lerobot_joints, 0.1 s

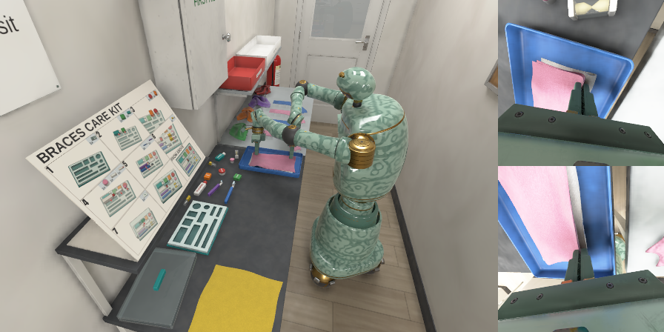R joints 110 32 -106 126 -116 73 -105, 398 -47 35, -1 26 -97, 0 -97 -26, 2. L joints 99 -20 -92 31 120 -119 92, 596 -45 29, -3 24 -97, 2 -97 -24, 2. Torso joints 194. Base. Camera 337 1198 887, 19 -78 -60, -97 -24 0
{"right_j1.pos": 109.7, "right_j2.pos": 31.7, "right_j3.pos": -106.0, "right_j4.pos": 126.4, "right_j5.pos": -115.8, "right_j6.pos": 72.7, "right_j7.pos": -105.5, "right_grip.pos": 2, "left_j1.pos": 98.9, "left_j2.pos": -19.6, "left_j3.pos": -91.9, "left_j4.pos": 30.9, "left_j5.pos": 119.6, "left_j6.pos": -119.3, "left_j7.pos": 92.4, "left_grip.pos": 2, "t1.pos": 194.3, "forward.pos": 0.0, "left.pos": 0.0, "turn_left.pos": 0.0}

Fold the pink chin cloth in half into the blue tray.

{"right_j1.pos": 109.6, "right_j2.pos": 31.8, "right_j3.pos": -106.0, "right_j4.pos": 126.4, "right_j5.pos": -115.9, "right_j6.pos": 72.6, "right_j7.pos": -105.5, "right_grip.pos": 0, "left_j1.pos": 98.7, "left_j2.pos": -21.2, "left_j3.pos": -91.8, "left_j4.pos": 27.6, "left_j5.pos": 119.3, "left_j6.pos": -119.3, "left_j7.pos": 90.8, "left_grip.pos": 2, "t1.pos": 194.4, "forward.pos": 0.0, "left.pos": -0.2, "turn_left.pos": 0.0}
